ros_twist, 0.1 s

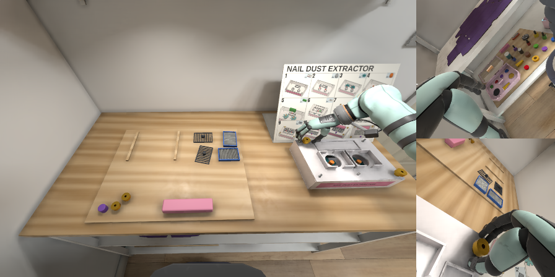R 545 -361 879, -1 1 -100, 24 97 1, 33, tips 13 17 104, 20 62 106, 5 62 105. L 70 331 469, 0 0 -100, -100 0 0, 81, tips 13 10 103, 18 -89 104, 3 -89 105. Base. Head 0 38. Camera 174 -1 1310, 66 0 -75, 0 -100 0

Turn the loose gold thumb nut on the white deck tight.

right_twist: {linear: {x: 0.003, y: 0.002, z: -0.002}, angular: {x: -0.04, y: -0.08, z: 1.57}}
right_gripper: {position: 0.033}
right_thumb: {thumb_x: 0.000, thumb_y: 0.000, thumb_z: 0.000}
right_index: {index_x: 0.000, index_y: 0.000, index_z: 0.000}
right_middle: {middle_x: 0.000, middle_y: 0.000, middle_z: 0.000}
left_twist: {linear: {x: 0.000, y: 0.000, z: 0.000}, angular: {x: 0.00, y: 0.00, z: 0.00}}
left_gripper: {position: 0.081}
left_thumb: {thumb_x: 0.000, thumb_y: 0.000, thumb_z: 0.000}
left_index: {index_x: 0.000, index_y: 0.000, index_z: 0.000}
left_middle: {middle_x: 0.000, middle_y: 0.000, middle_z: 0.000}
cmd_vel: {linear: {x: 0.000, y: 0.000}, angular: {z: 0.00}}
head: {pan: 0.00, tilt: 0.00}
